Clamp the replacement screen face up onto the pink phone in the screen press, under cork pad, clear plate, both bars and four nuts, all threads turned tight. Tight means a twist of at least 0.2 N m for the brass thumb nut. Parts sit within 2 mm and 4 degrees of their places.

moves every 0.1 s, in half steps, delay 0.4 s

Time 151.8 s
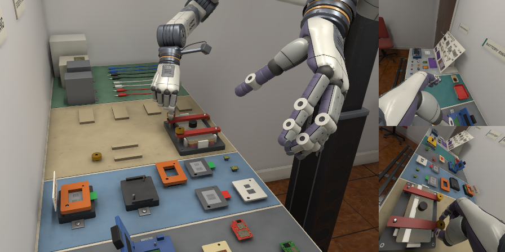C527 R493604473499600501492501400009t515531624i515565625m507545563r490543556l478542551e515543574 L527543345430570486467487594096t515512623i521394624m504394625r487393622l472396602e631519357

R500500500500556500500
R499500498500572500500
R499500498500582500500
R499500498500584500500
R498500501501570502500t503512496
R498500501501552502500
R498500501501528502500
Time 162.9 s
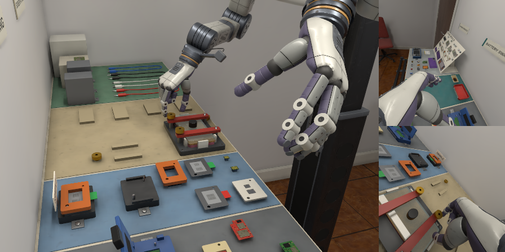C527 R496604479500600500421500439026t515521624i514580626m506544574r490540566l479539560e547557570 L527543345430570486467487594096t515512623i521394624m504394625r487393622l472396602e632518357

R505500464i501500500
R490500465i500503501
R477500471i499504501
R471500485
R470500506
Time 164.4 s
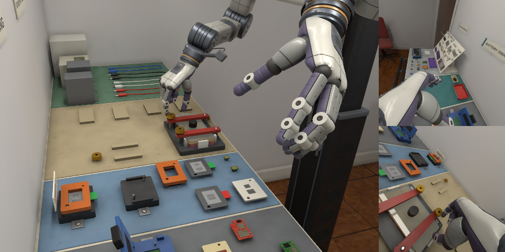C527 R497604481500600500421500439023t515521624i514576625m506543574r490540566l479539560e548557571 L527543345430570486467487594096t515512623i521394624m504394625r487393622l472396602e631518357

R489500468i500503501
R478500473i500503501
R471500485i500504501
R469500504i499504501
R473500522i499503500
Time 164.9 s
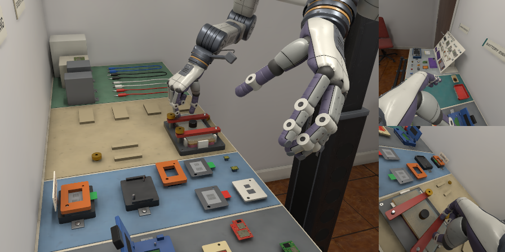C527 R502604475500600500421500439020t515521624i515569624m506543574r490540566l479539560e551558569 L527543345430570486467487594096t515512623i521394624m504394625r487393622l472396602e631518357

R480500536i498503500
R491502542
R509502538i499494499
R524500526i500491499
R534500515i501490499
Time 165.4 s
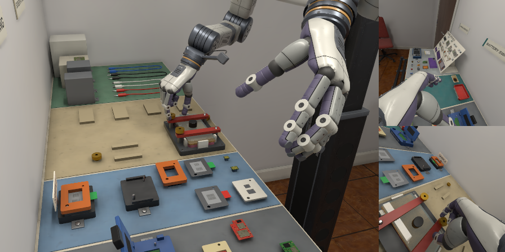C527 R496604474500600500421500439024t515521624i516577626m506544574r490540566l479539560e547559565 L527543344430570486467487594096t515512623i521394624m504394625r487393622l472396602e632518357

R534488506i502489499
R526468503
R516460501
R504474505i500501500
Ri500503501
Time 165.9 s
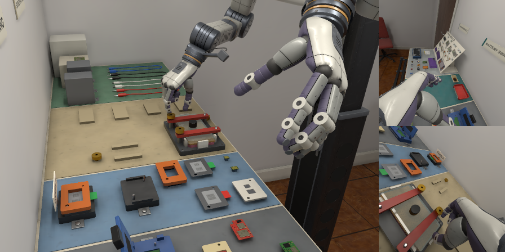C527 R498604481500600501420500439024t515521624i514576625m506543574r490540566l479539560e549556572 L527543345430570486467487594096t515512623i521394624m504394625r487393622l472396602e631518357

hold
hold
R491500491
R480500481500498500500
R458498463500496500500
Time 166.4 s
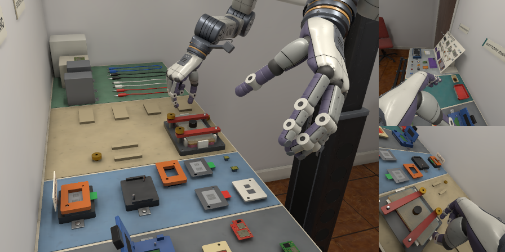C527 R501598481500600500421500439021t515521624i515572625m506543574r490540566l479539560e550555574 L527543345430570486467487594096t515512623i521394624m504394625r487393622l472396602e632518357

R441500446500492500500
R422500431500492500500
R414500424500490500500
R410498419500490500500
R409498417498490501500
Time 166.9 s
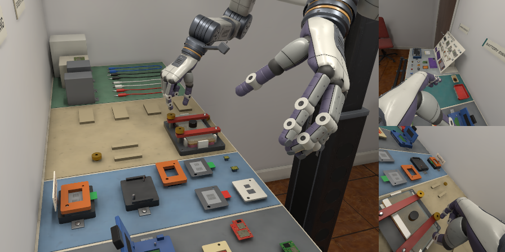C527 R496598477500600500422500438022t515521624i515572626m506543574r490540566l479539560e547557570 L527543345430570486467487594096t515512623i521394624m504394625r487393622l472396602e631518357

R410500419498490501500e421490418
R410500419498490501500
R409500422500490500500
R412500423498492501500
R419504428499494503500
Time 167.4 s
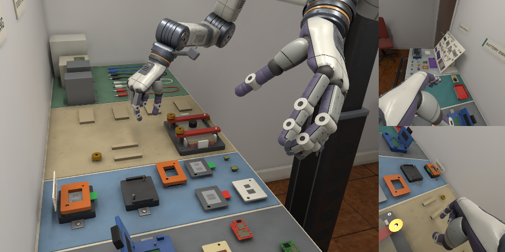C527 R475598458500600500427501431022t515521624i515572626m506543574r490540566l479539560e529560551 L527543345430570486467487594096t515512623i521394624m504394625r487393622l472396602e631518357

R432510437
R451520455
R468532471
R485540487500500500500
R494538496
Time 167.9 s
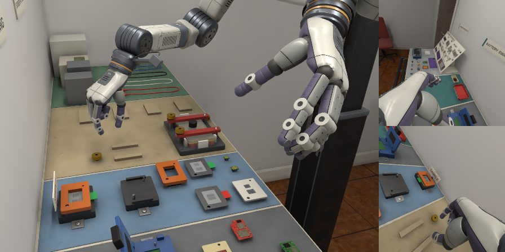C527 R454599439500600500432500426022t515521624i515572626m506543574r490540566l479539560e512555530 L527543345430570486467487594096t515512623i521394624m504394625r487393622l472396602e631518357

R498530501
R500520500
hold
R502504499
hold
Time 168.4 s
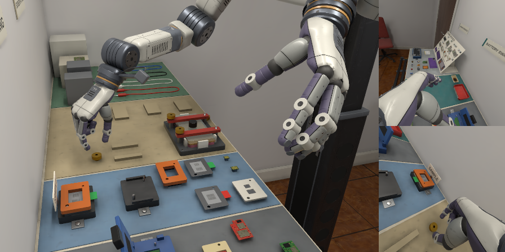C527 R448607433500600500432501426022t515521624i515572626m506543574r490540566l479539560e509551520 L527543345430570486467487594096t515512623i521394624m504394625r487393622l472396602e631518357

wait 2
R499506503
R497514504
R497524504
R498528501498498501500
R500526500
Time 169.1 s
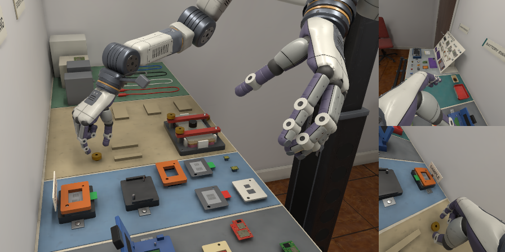C527 R448609433500600500432500426022t515521624i515572626m506543574r490540566l479539560e509552520 L527543345430570486467487594096t515512623i521394624m504394625r487393622l472396602e632518357

R500520500
R499510498
hold
hold
hold
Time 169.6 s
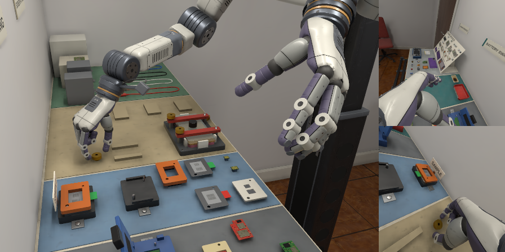C527 R447614434500600500433500426022t515521624i515572626m506543574r490540566l479539560e510552519 L527543345430570486467487594096t515512623i521394624m504394625r487393622l472396602e631518357

Rt500505500i500494500
hold
Ri500494500
Rt500504500i500494500
Ri500494500
Rt499504500i500493499
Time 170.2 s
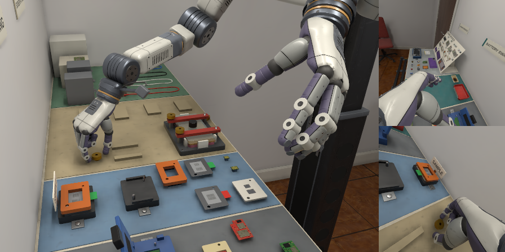C527 R447615434500600500433499426020t515522624i515571626m506543574r490540566l479539560e510552518 L527543345430570486467487594096t515512623i521394624m504394625r487393622l472396602e631518357

Rt499502500i500496499
Rt500508498i501492497m500500498r500500498l500500498
Rt502513496i502488496m500500497r500500497l501500497
Rt502514496i502488496m500500497
Rt502514496i502487496m500500497r500500497l501501497
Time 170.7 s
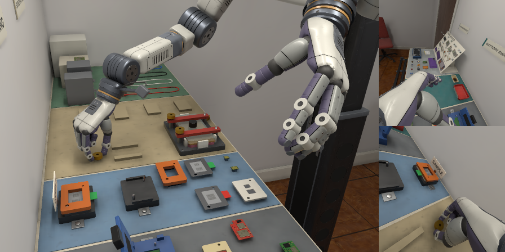C527 R447615434500600500433499426012t515527625i515563626m506543574r490540566l479539560e510552518 L527543345430570486467487594096t515512623i521394624m504394625r487393622l472396602e631518357

Rm500500497r500500497
R500500500m500500497l500500498
Rm500500497r500500497l500500498
hold
Rm500500497r500501497l500501498
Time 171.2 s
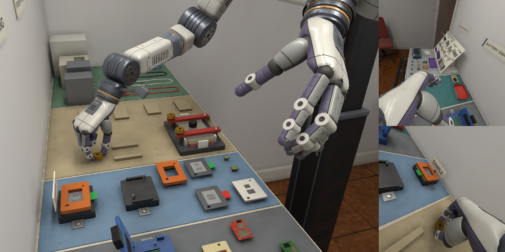C527 R447615434500600500433500426010t515528624i515562625m506544571r490540563l479540557e510552518 L527543345430570486467487594096t515512623i521394624m504394625r487393622l472396602e631518357

R500496500
R500492500t502513497m500500497r500501498l500501498
R500480500
R500468500
R500454500m500501499r499501499
R501446502
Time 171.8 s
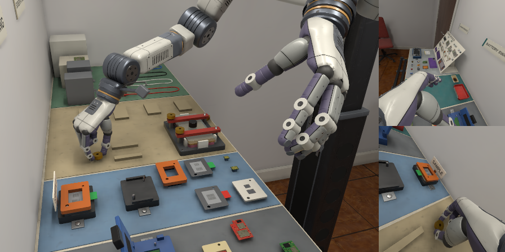C527 R447615434500600500433499426010t515528624i515562625m506544565r490541558l478541553e510552518 L527543345430570486467487594096t515512623i521394624m504394625r487393622l472396602e631518357

R505444502
R515448504
R534460510
R556472520500496500500
R577484527500490500500
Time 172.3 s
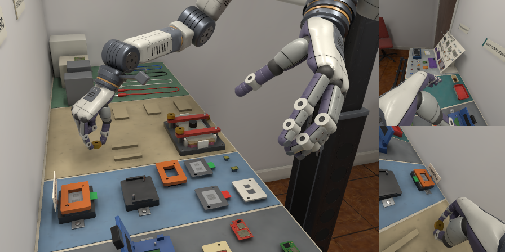C527 R448605434499600500433499426011t516528624i515562625m506545563r490542556l478541551e509552521 L527543345430570486467487594096t515512623i521394624m504394625r487393622l472396602e632518357

R595494532500482500500e531520565
R606498535502476499500
R611502537501470497500
R613500536499468498500
R613502536499466498500
